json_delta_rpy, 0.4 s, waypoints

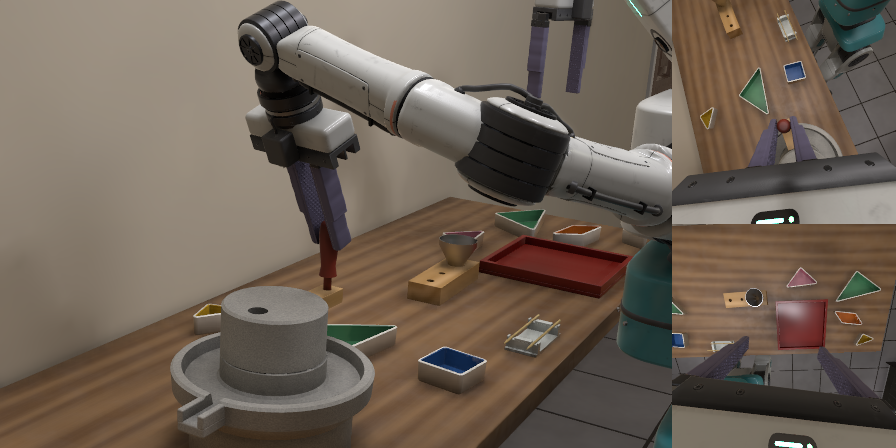R 381 -318 351, 1 0 -100, -20 -98 0, 128. L 424 379 231, -9 -40 -91, -97 23 0, 24. Base. Camera -129 1367 553, 47 -84 -26, -87 -50 5

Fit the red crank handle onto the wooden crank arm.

{"right": {"position": {"x": -0.1, "y": 0.0, "z": 0.3}}, "left": {"position": {"x": 0.1, "y": 0.1, "z": -9.6}, "rotation": {"roll": 0.0, "pitch": -0.1, "yaw": 0.0}, "grip": 0.00}}
